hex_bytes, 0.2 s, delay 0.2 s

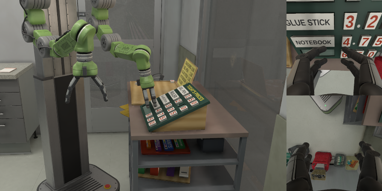R -220 355 1020, 0 100 0, 99 0 16, 126, tips 18 -74 147, 18 74 147, -18 74 147, -18 -74 147. L 41 480 1304, 18 98 2, 10 0 -100, 40, tips 18 28 147, 18 -28 147, -18 -27 146, -18 27 146. Base. Camera 565, 0 32 95, 100 -1 0

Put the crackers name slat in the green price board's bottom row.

80080080080080080000080080080080080080080080080080080080095B60677E7E479885BAF1800800800800800800800800800800800800800800800
